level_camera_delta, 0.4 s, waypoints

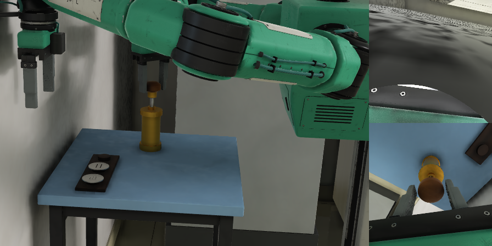R -65 386 1557, 0 100 0, -76 0 -65, 53. L -255 297 1110, 0 100 0, 4 0 100, 110. Camera 557, 1 30 96, 100 -4 0

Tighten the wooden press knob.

R500500500500392501500 L500500500
